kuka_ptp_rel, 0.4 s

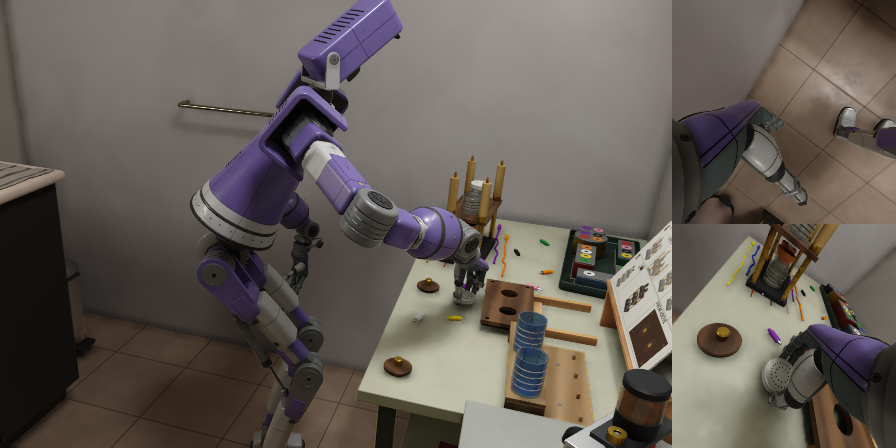R joints 80 66 -76 103 82 -37 -20, 481 -227 785, 0 0 -100, 64 77 0, 51, tips 15 13 124, 24 80 125, 6 79 125, -10 41 58. L joints -5 24 13 64 43 -59 20, 17 365 485, -53 -61 -59, -30 -52 80, 96, tips 15 12 123, 21 -106 124, 4 -106 125, -13 -107 122. Torso joints 405. Base. Camera 71 -1608 1512, 5 93 -37, 100 -3 5

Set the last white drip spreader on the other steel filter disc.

R: PTP_REL {A1 4.64, A2 3.22, A3 3.53, A4 7.14, A5 -0.77, A6 -7.09, A7 7.60}
R: GRIP(36.4)
R: SET_ring({ring_x 0.0, ring_y 1.0, ring_z -2.1})
